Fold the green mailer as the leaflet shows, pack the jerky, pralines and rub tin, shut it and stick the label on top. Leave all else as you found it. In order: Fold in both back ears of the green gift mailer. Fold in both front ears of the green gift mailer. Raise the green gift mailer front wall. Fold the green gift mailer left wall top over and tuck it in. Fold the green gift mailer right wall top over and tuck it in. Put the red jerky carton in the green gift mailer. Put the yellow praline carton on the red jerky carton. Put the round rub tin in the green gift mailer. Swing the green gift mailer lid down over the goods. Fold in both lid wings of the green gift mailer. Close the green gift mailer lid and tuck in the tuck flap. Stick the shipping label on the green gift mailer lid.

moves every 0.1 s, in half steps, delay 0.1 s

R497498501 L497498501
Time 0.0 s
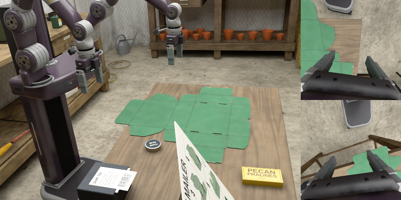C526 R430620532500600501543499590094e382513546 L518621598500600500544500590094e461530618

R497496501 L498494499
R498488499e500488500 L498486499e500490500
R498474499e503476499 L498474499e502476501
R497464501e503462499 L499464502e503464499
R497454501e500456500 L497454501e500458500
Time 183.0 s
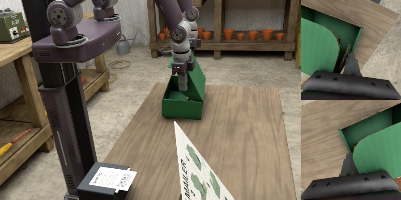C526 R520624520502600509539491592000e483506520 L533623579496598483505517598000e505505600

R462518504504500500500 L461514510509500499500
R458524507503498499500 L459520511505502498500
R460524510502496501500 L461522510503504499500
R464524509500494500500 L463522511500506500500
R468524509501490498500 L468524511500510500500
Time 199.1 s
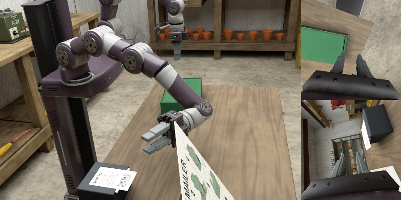C526 R485623424425503434502600502031e480579493 L520615588500600500517500599036e472513610

R490570487497502503500
R483564484497502503500
R469546475
R456528465
R458512466
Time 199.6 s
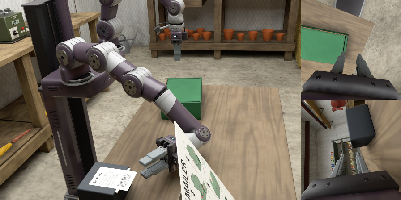C526 R480638419424499436500600500031e479599489 L520615587500600500517500599036e472513610

R467502476500500500490
R481496488
R491498496
hold
hold
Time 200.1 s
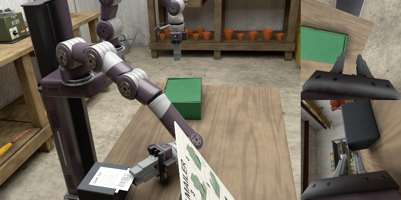C526 R474640414424499435500600500021e475598485 L520615587500600500517500599036e472513610

R499496502500500500478
hold
hold
hold
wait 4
R504494500
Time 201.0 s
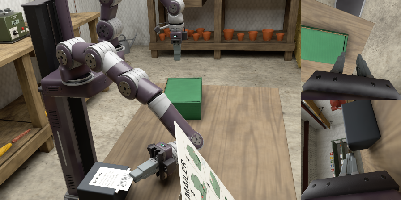C526 R474639414424500436499600500000e475598485 L520615588500600500517500599036e472513609

R514486497
R526470493
R533460494
R531442493
R525432497
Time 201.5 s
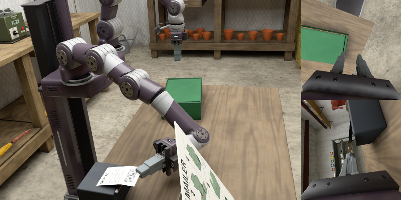C526 R480634412424500435500600500000e477599486 L520615587500600500517500599036e472513609

R515438510
R507456525
R503476520
hold
hold
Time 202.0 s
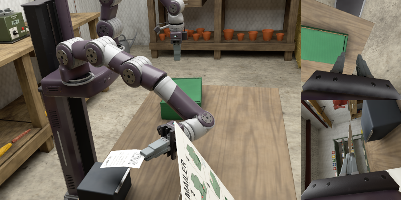C526 R483622415424500435500600500000e479588487 L520615588500600500517500599036e472513610

hold
hold
hold
R496494505
hold
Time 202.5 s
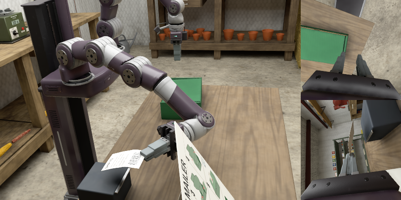C526 R483623415424499435500600500000e479588487 L520615587500600500517500599036e472513610

hold
hold
R504492534501492498500
R511488565501484498500
R518480585501476498500
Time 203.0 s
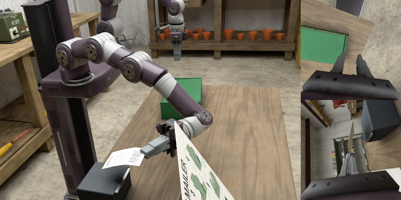C526 R484622419426500432500600500000e479584488 L520615587500600500517500599036e472513610

R525480583500468500500e500428565 Le503504499
R534482570500460500500
R544488556501456498500
R559492545503448499500
R573494538500440500500
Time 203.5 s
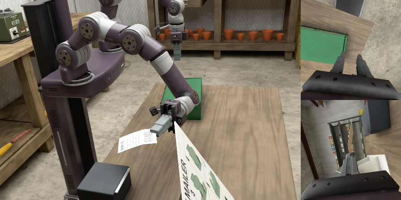C526 R492618436453500412500600500000e479565504 L520615588500600500517500599036e472513610

R593494537500432500500
R608496543500424500500
R614496548500420500500
R617498558500416500500
R615498574500412500500
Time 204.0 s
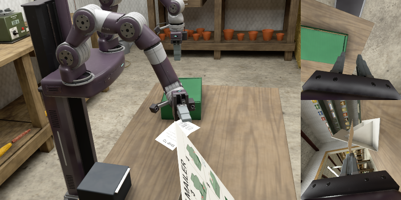C526 R518617447516500401500600500000e477557514 L520615588500600500517500599036e472513610

R612500597500406500500
R598498621499404502500
R582498645499402502500
R555498664502404501500
R525500674502406501500
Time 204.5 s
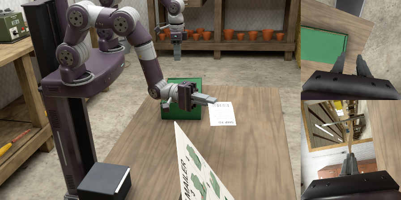C526 R544617477583500445500600500000e471552516 L520615588500600500517500599036e472513610

R492500680500406500500
R463500677501406498500
R436500666501412498500
R415502653499416497500 L500498496
R401502633499424497500 L503490471
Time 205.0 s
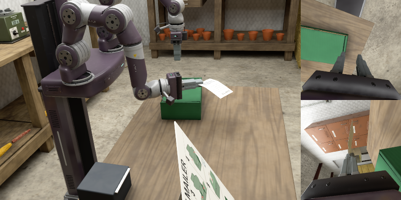C526 R536618522598501520499600500000e465549515 L520615588500600500517500599036e472513610

R396504615501432498500 L506484442
R400504593501442498500 L508480426
R408506573501450498500 L508480421500500500500
R423504551501460498500 L507484423
R441506534501472498500 L505492424
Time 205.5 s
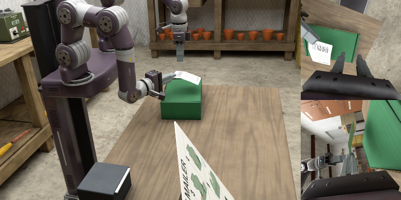C526 R511620547575501566499600500000e461550511 L523611572500600500517500599036e474515603

R467518519499484497500 L502508425
R489532506 L499520428
R499532502500498500500 L498528441
R499522502 L497528454
R497510501 L494522465
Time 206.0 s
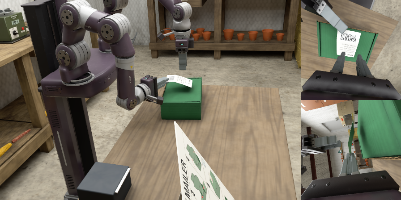C526 R505626550568500573500600500000e462556508 L523615553500600501517499599036e478521592

R497502501 L496516479
L496508490
L499502497
hold
hold
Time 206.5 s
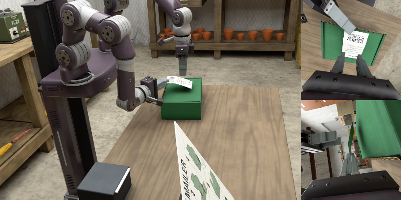C526 R505627550568500573500600500000e463557508 L523618549500600500517500599036e479524588

hold
hold
R499500502
R500500500
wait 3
R502512494501500503500 L517526496
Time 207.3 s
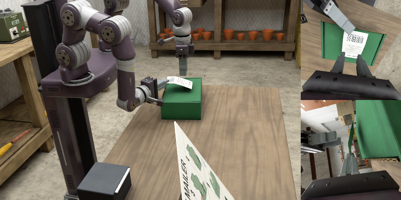C526 R505627550568500573500600500000e463558508 L523618549500600500517500599036e479524588

R504528489500500504500 L532554489500502500500
R504532489500500504500 L532568491
R501526496 L517562496
R497514503 L504552501
L499540502
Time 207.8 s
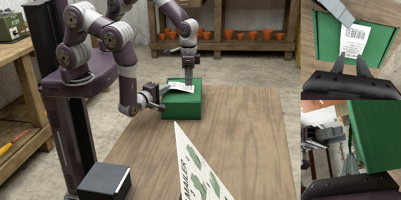C526 R506633548568502573497600501000e464563506 L529630547499600500518500598036e486533584

L499530502
L499526502501500498500
L499516502
hold
L499516502
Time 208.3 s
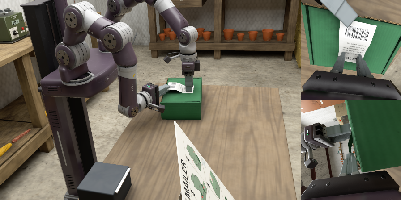C526 R506633548568502573497600500000e464563506 L529636547501600500518500598036e488536583

hold
hold
hold
R499498502500500500512
hold
hold
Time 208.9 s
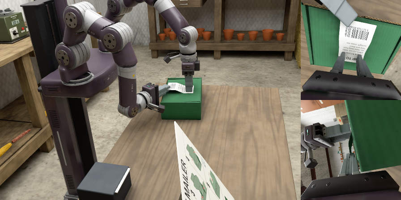C526 R506633548568502573497600500010e464563506 L529636547501600500518500598036e488536583

hold
R497504501
R488502502
R480502503
R468500504
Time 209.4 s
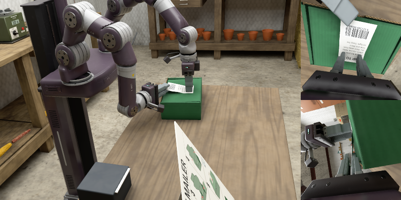C526 R505633548568502573497600500011e464563506 L529636547501600500518500598036e487536583

R466500504
R468498494
R476494484
R488494487
hold
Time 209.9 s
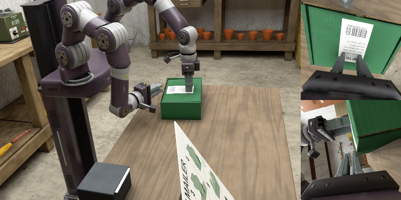C526 R497632547568502573497600500012e460562502 L529636547501600500518500598036e487536583

hold
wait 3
R503500499
hold
R503500499
hold
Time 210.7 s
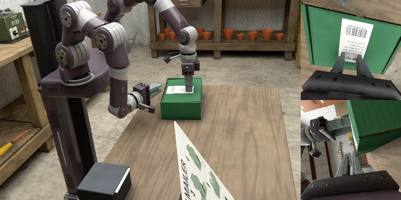C526 R497632546568502573497600500012e459562501 L529636547501600500518500598036e487536583

hold
R496492462500500500518 L490496504
R491482421 L480480507500500504500
R487474402 L470480505
R489470405 L463494507
R494466407 L471514508
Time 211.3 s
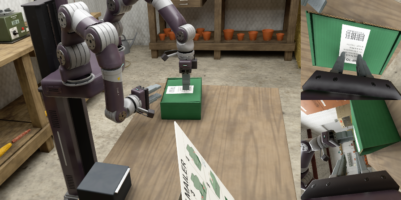C526 R496628530568502573497600501030e453559493 L524634548499600500518500598036e485533584

R500462409 L489522506
R502460408 L499516502
R502462415 L499504502
R502476447499500502500 L490492504
R501490481 L478480506
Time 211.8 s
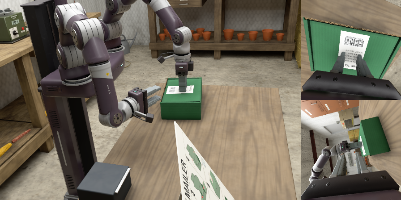C526 R496619507568502573497600501030e445553484 L522636549500600500518500598036e484533583

L468482509
L464498509
L475514507
L490522503
L497516501
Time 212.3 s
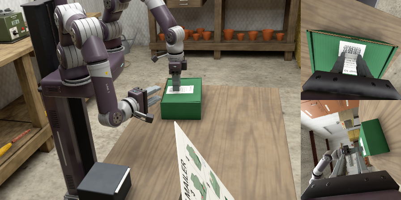C526 R496619506568502573496600500030e444552483 L515636550499600500518500598036e480530584

L497504503
L488492504
L478480506
L469482507
L464498509
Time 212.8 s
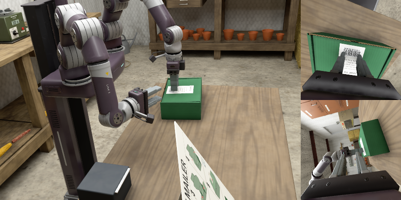C526 R497619506568502573496600500030e444552483 L513634550500600500518500598036e479528585

L475514507
L490520504500498500500
L497516503
hold
hold
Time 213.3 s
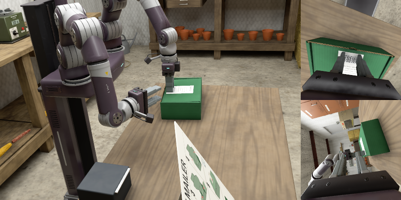C526 R497619506568502573496600500030e444552483 L508637551500600500517500599036e477528585

hold
hold
R499498504
hold
R499498504
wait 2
L499480502
L499450502500500500534
L501422507
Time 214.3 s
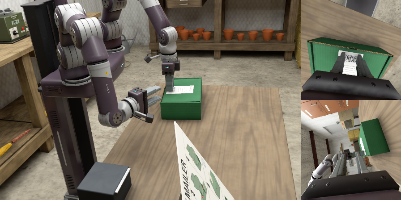C526 R497619506568502573496600500030e444552484 L508634551500600500517500599036e477527585

L506414517
L519424540
L532438560
L539452576
L541460581
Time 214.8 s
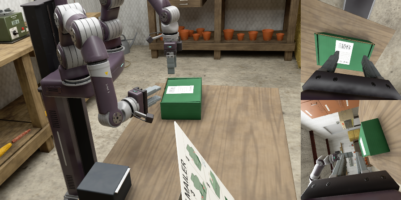C526 R496619506568502573496600500030e444552484 L513616560500600500517500599070e471517595

L541462581502500501500
L539464576
L525476551
hold
hold
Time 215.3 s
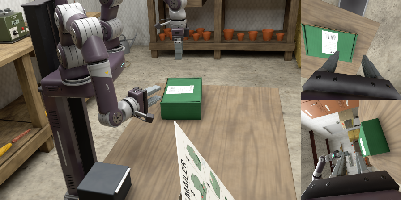C526 R496619507568502573496600500030e444552484 L521608577499600500517500599070e471513605

hold
hold
hold
hold
hold
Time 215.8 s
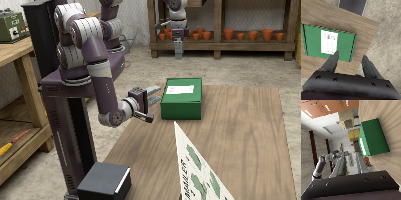C526 R496619506568502573496600500030e444552484 L521608576500600501517499599070e471513605

hold
hold
hold
hold
hold
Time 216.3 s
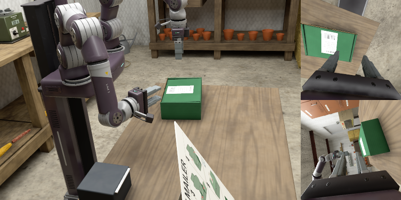C526 R496619506568502573496600500030e444552484 L521608576500600501517499599070e472513605

done
